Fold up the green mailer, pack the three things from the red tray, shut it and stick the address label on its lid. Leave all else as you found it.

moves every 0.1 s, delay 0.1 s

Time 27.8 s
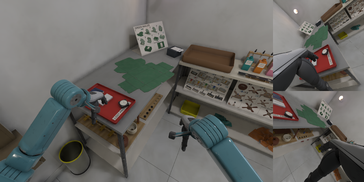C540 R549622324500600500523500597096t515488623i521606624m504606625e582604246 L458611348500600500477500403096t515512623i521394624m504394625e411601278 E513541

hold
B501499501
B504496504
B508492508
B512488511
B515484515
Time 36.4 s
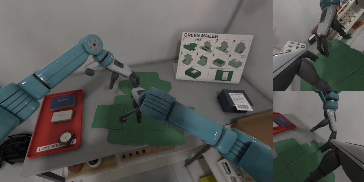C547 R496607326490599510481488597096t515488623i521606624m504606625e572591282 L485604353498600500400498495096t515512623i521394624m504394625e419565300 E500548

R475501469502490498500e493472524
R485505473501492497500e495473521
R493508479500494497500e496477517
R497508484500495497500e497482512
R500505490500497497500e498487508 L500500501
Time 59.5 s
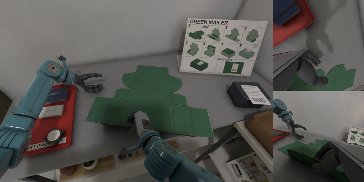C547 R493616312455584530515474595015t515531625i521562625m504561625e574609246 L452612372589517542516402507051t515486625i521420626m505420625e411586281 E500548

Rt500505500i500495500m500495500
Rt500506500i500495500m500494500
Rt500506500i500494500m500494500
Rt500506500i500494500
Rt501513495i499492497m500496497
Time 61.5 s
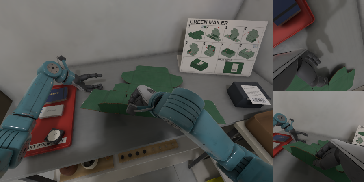C547 R495589316451587505505496600000t516540624i522552625m504552625e570597272 L452613372589517542516402507051t515486625i521420626m505420625e411586281 E500548

hold
R500500500
L503500501t500497500i500503500m500503500
L518503505499499500500t500495500i500505500m500505500
L533507508498498501500t500495500i500505500
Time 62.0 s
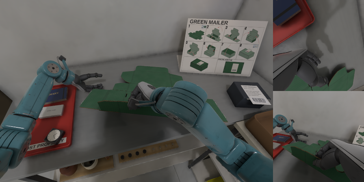C547 R495588316451587504504497600000t516540624i522552625m504551625e571596274 L453613373589517542516402507050t515486625i521421626m505421625e412586281 E500548

L541509510498497501500t500495500i500505500m500505500
L541508512498497501500t500496500i500505500m500505500
L540508513498498501500t500496500i500506500m500505500
L540508515499499501500t500496500i500506500m500505500
L539509517t500495500i500506500m500505500
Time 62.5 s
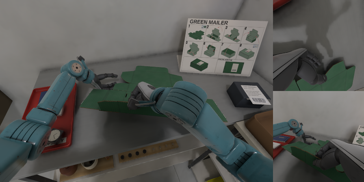C547 R495588316451587504504497600000t516540624i522552625m504551625e571596274 L473617378587520544517402511035t515479625i521429626m505429625e425585287 E500548

L535509517t500495500i500506500m500505500
L521508511t500495500i500506500m500504501
L508506503t500495500i500506500m500504501
L501504500500499500500t500495500i500506500m500504501
Rt503534481 Lt499495500i500506500m499505500
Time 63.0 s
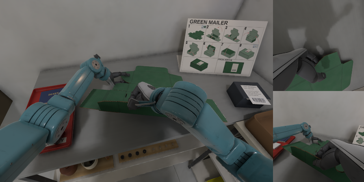C547 R495588316451587504504497600000t516540624i522552625m504551625e571596274 L487619385587521544518402512017t516472625i521439626m505440625e437578295 E500548

Lt499494500i500506500m499505500
Lt500494500i500507500m500505500
Lt500494500m500505500
Lt500494500i500504499
Lt500498499i500505498m500501499
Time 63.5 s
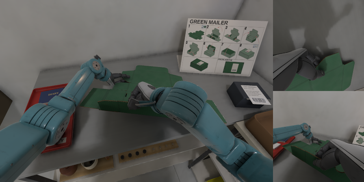C547 R495588316451587504504497600000t516540624i522552625m504552625e571596274 L487620385587521545518402512001t515464625i521447626m504448626e437578294 E500548

L500500500t501486494i499512495m501504497
Lt503473487i498520491m501508495
Lt505465481i497525487m501511494
R500501500 L500500500501500500500t504466482i497525487
R502511500502500500500 L500499501506501499500t504467483
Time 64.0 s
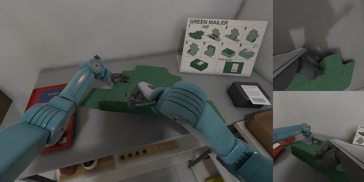C547 R495588316450587504504497600000t516540624i522552625m504552625e571596274 L487620385587521545517402512000t516461624i521449626m505450624e437578294 E500548

R504524500506500500500 L499497501513502497500
R506530500508500500500 L499495500517503497500
R506531500508500500500 L499494500518503497500
R505531501508500500500 L499495501518503496500e492514487
R505531501509500500500t503533483i497477489m501489493 L499496500517503496500
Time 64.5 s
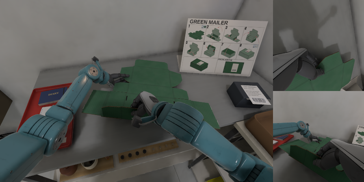C547 R497600316451586513504488599000t516541624i522553625m504551625e579601264 L487618385589507545514402489000t516461624i522449626m507450625e434585289 E500548

R506531500509500499500 L499496500517503496500
R506529501508500499500e515503479 L499495500518503497500
R503519503505500500500i498477488m503487492e510500490 L499490498520504499500
R501507506 L499485495522506501500
R501500507 L499483493523507503500
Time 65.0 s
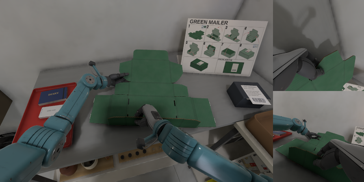C547 R500614317451584524504474597000t515541624i521553625m503551625e586603252 L487613385591488539507410457000t516461624i522449626m507450625e433591283 E500548

R501499508t502533482m498490494 L499484491523508505500
L499485486523508507500
R500498504 L500487482523508508500
Ri497477487m502489493 L500490480520507508500e489509486
L501493480517505507500e485508486
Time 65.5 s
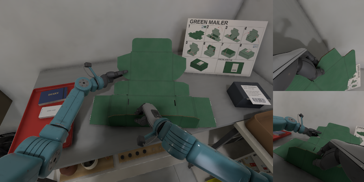C547 R500615319451584524503475597000t517540624i522553626m502550624e586602254 L486604379596485521507436423000t517461624i522449626m507450625e430595278 E500548

L501495480515504507500m498512493e487508486
L501495481515504507500e491508486
L500496481514504507500e493508487
L500497481513504508500t505466482i497523488m504509494
L500497481513504509500
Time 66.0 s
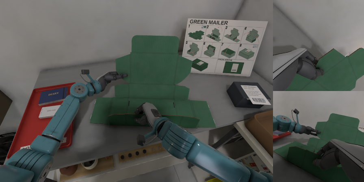C547 R500615320451584524503474597000t517541624i522554625m503550624e586602254 L486601370599492512508462408000t515461624i521450625m501449625e424600270 E500548

Rt501532483i497476487 L500498481514504510500m503511493
L499500476518505511500t504467483m500514492
L500503470522507512500
L500507469523508513500
L500512471522509513500
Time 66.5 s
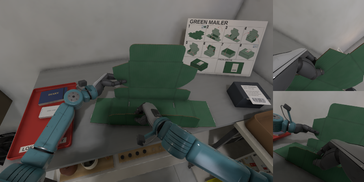C547 R500615320451584524504474597000t516541624i522554625m503551624e586602254 L485599358600507505505495400000t516461624i521450625m505448626e421603262 E500548

L501517473521508514500
L501521476521507515500i497524487m501513492
L501524478520506514500
Rt500532483m503487492 L501523483517503512500
L500509497504500504500t505465482i497521489m496514492
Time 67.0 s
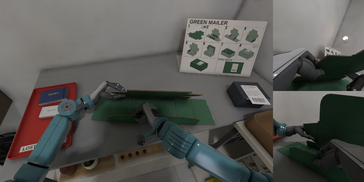C547 R500615320451584525504474596000t515541624i522553625m502552625e586602254 L485606343596529499489535407000t515462624i521452625m509447626e420607253 E500548

L499496512488498495500
L499490521481496490500
L499489524479495489500t507465482m496515492
L500492526477494489500
Rm504486491 L500495529476493489500
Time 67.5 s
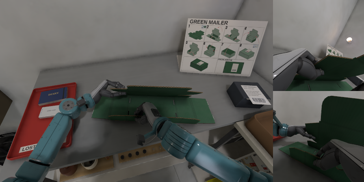C547 R500615320451584525504474596000t514540624i521552625m501551625e586602254 L485603348598520499495520402000t514462624i521452625m507446626e420606256 E500548

L499499531475492488500t509465482m504513493
L500500531474492488500
Rm502487493 L500505532473493488500
L501510533472494487500
R500502500 L501513533471494486500
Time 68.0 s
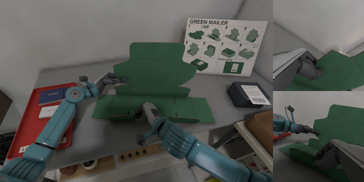C547 R500615320451584525504474596000t515540624i522552625m504552624e586602254 L486600365600499507507475403000t516462624i521451625m507448625e422601267 E500548

R500505500 L501515533471494486500t506465481i497523487
R500506500 L502516528473493488500
R500507500 L501515521475492490500
R499506500 L500510512484494494500
hold
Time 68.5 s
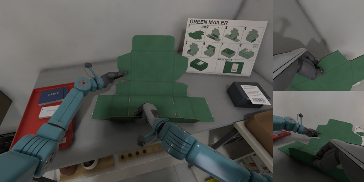C547 R500616320451583525504473596000t515540624i522552625m504552625e586603253 L486606380596484523505431428000t516461624i521450625m507449625e428594280 E500548

hold
hold
Lt504480492i499514494m498507497
Lt500498500i500501500m500501500
Lt500501500i499499500m501499500
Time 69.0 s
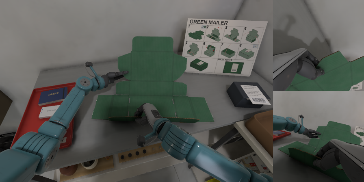C547 R500616320451583525504473596000t515540624i522551625m504552625e586603253 L486607382595484525506427432000t516462624i525451625m506448625e429593281 E500548

Rt503533482m501488493 Lt499501500i496498500m501498500
Lt500501499i499498500
Lt500502500i500498500m500498500
Lt500507499i499487500m500492500
Lt500512500i499482501m499486500
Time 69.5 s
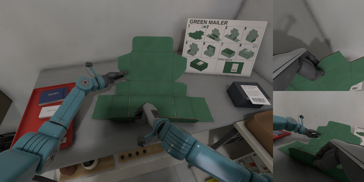C547 R500616320451583525504473596000t515540624i522552625m504552624e586603253 L486607382595483526506427432004t516465624i522447626m508445625e429593281 E500548

Lt500515500i499482500m499483500
Lt500514500i500486499m498489499
Lt500508500m498491500
hold
hold
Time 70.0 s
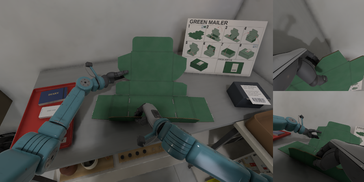C547 R500616320451583525504473596000t515540624i522552625m504552624e586603253 L486607382595483526506427432042t516483624i521424625m505426625e429593281 E500548

Lm499498500
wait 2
L499501500
L498501500
L492502499
L481504496
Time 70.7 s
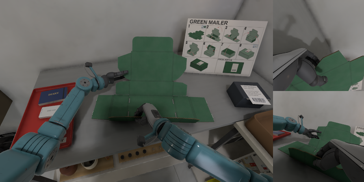C547 R500616320451583525504473596000t515540624i522552625m504552624e586603253 L486607382595483526506427432045t516483624i521424625m504423625e429593280 E500548

L471506492
L465506490
L462507490
L462507490
L466499486502501504500
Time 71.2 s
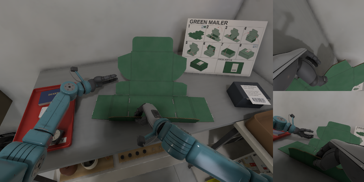C547 R500616320451583525504473596000t515540624i522551625m504552624e586603253 L468610377595484526506427432045t516483624i521424625m504423625e420595275 E500548

L474484476506501513500e462501475
L480472468510502520500e455497470
L484468464512504521500
L486471462512505521500
L488477459512506521500
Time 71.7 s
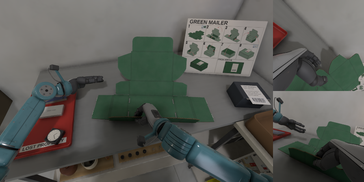C547 R500616320451583525504473596000t515540624i522551625m504552624e586603253 L456599362597508522523443421045t516483624i521424625m504423625e401595262 E500548

L490487456512508520500
L494499455512509520500
L498508454513510519500
L500513455513512518500
L504518459512514517500
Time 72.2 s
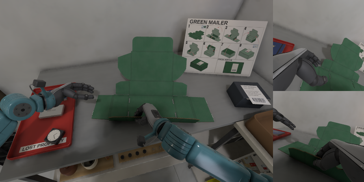C547 R500616320451583525504473596000t515540624i522552625m504552624e586603253 L452598337591540514526473407045t516483624i521424625m504423625e384588245 E500548

L511525467511515516500
L519532479511517515500
L526537493511519513500
L523531501508516510500
L512516502504508505500
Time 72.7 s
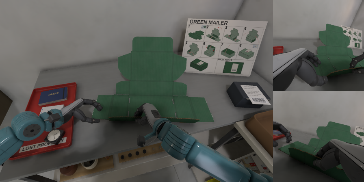C547 R500616320451583525504473596000t515540624i522551625m504552624e586603253 L461615324578562499500499400045t516483624i521424625m504423625e381586238 E500548

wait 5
L500501501
hold
hold
L499500501
hold
R499505501499500500500 L500501502t500502500i500498500m500498500
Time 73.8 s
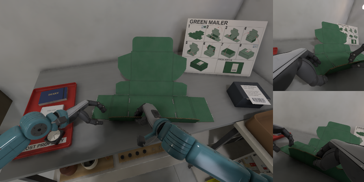C547 R500616320451583525504473596000t515540624i522551625m504552624e586603253 L462617324577564497496500400045t516483624i521424625m504423625e383587241 E500548

R500506503494500500500 L504504507500501500500
R500507505488500500500 L508507512
R500508506484501500500t504534482i498478488m501488494 L512508512
R500509506484501500500 L516507508
R500509507489500499500i498480489 L519505505
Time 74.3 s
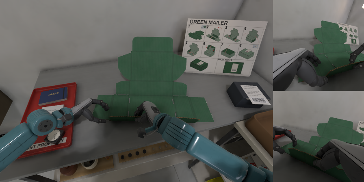C547 R500616321450585514504486599000t515540624i521551624m504552624e585601258 L465619328577564497495500400048t515485624i521422625m504421625e386590245 E500548

R500509508 L519504505
R500509506 L514502515
L510501527
L511501532
R500510501 L515500530t500499500
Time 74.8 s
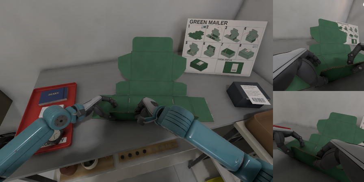C547 R500615324450586507504495600000t515540624i521551624m503552624e584600262 L474621334577564497495501400049t515486624i521422625m504421625e395595252 E500548

L522500523
R500510500 L527500515t499497500
L529500507
L528500502
L524501497t501498500
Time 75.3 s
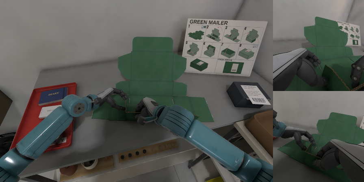C547 R500615324450586507504495600000t515540624i521551624m503552624e584600262 L486621344577564496495500400049t514485624i521422625m504421625e407598262 E500548

L521502493
L518502490t502499500
L512500491
L489496496t502501500
L465491503
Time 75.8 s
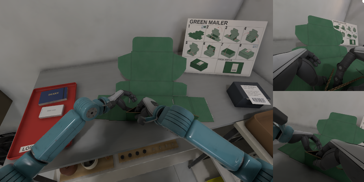C547 R500615324450586507504495600000t515540624i521551624m503552624e584600262 L496621340577564497495501400046t514483624i521422625m504421625e414602261 E500548

L453488508t501502501
L453487511499500500500
L458493520496498499500t499501500
L463500530492495498500
L470507539489493498500
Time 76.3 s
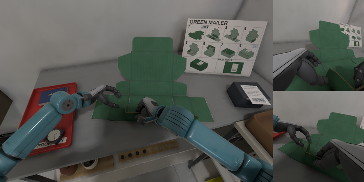C547 R500615324450586507504495600000t515540624i521551624m503552624e584600262 L475615345577564496497498400048t516485625i521422625m504421625e399594261 E500548

L476511544488492498500
L480512545488491498500
L481512544488491498500
L487508529492494499500
hold
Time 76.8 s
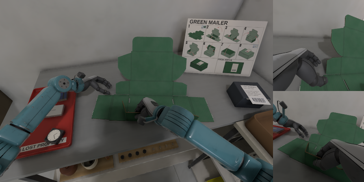C547 R500615324450586507504495600000t515540624i521551624m503552624e584600262 L462620368581559494510476403048t515485624i521422625m504421625e406588277 E500548

L500502501
hold
hold
L500501501
hold
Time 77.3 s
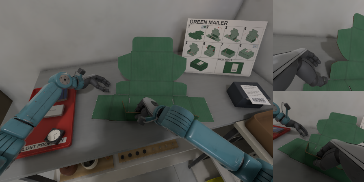C547 R500615324450586507504495600000t515540624i521551624m503552624e584600262 L461621370581559494512474404048t515485624i521422625m504421625e408587279 E500548

hold
L500502501
hold
L500501501
hold
L506500500
L520500496
R500511499 L531500493
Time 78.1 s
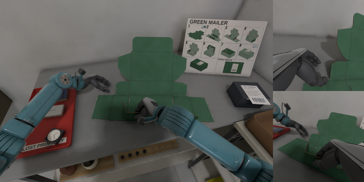C547 R500615324450586507504495600000t515540624i521551624m503552624e584600262 L462621370581559494512474404048t515485624i521422625m504421625e408587279 E500548

L534502494
L529499490
L518491479
L511486471e484505483
L511486471500500500500
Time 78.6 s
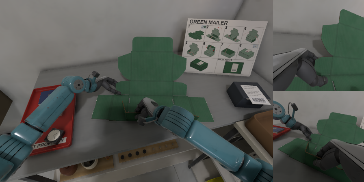C547 R500615324449586507504495600000t515540624i521551624m503552624e584600262 L477619363580559495512474404049t515485624i521421625m504421625e410591276 E500548

L517490475
L523493482
L527497488i500502500
L529500494
L526502499i500503501
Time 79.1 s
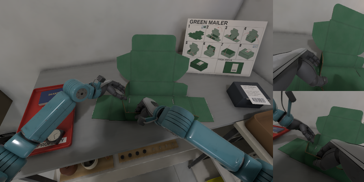C547 R500615324449586507504495600000t515540624i521551624m503552624e584600262 L486614351580559495513475404049t515485624i521420625m504421625e409594271 E500548

L522504504
L519506507i501502500
L516507508
L502503506502500501500i501500500
L476494499505500503500i500498500
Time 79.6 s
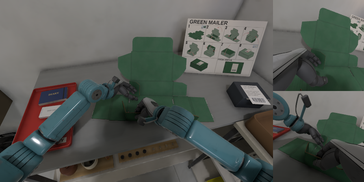C547 R500615324449586507504495600000t515540624i521551624m503552624e584600262 L498616352581559494512474404047t515485624i521424625m504421625e419596274 E500548

L455487493508501505500
L449485491509501505500i500498500
L451486488508504504500i500499500
L454489481505509501500
L457492474502513499500
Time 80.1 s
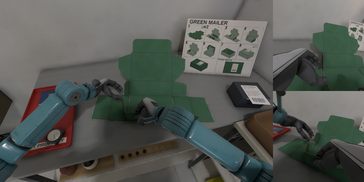C547 R500615324449586507504495600000t515540624i521551624m503552624e584600262 L477610349576565501511489401048t515485624i522422625m504421625e401593267 E500548

L461494470500516498500
L463496467499518497500
L464496466498519496500
L471496473498516496500
L486498487
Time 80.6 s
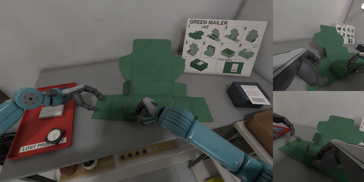C547 R500615324449586507504495600000t515540624i521551624m503552624e584600262 L456606332575563480482490402048t515485624i522422625m504421625e380580254 E500548

hold
L500501501
hold
R500510499501500499500 L498502497t500501500i500498500m500499500
R500509495506500499500 L495504488
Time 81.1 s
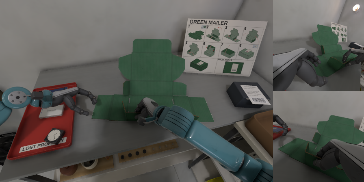C547 R500615324449586507504495600000t515540624i521551624m503552624e584600262 L452605328575561474475490404048t515485624i522422625m504421625e378578252 E500548

R499508492511500498500 L492506481500501500500
R499507491513500498500e505506482 L492508479t500501500
R499506491513500499500e505506481 L493511481
R499505491513500500500e504506479 L495515483
R500499495 L496519485
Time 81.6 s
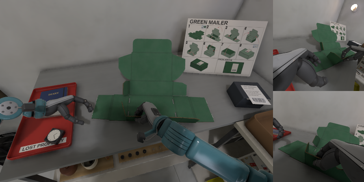C547 R500616320451584524504475597000t515540624i521551624m503552624e586602254 L448609318575561474475490404051t515486624i522420625m504420625e373574243 E500548

R500488504495500500500 L498521489
R500479511486500500500 L499524495
R500477513482500500500 L500525500
R500478514482500501500 L500521509
R501479516482500501500 L501512525
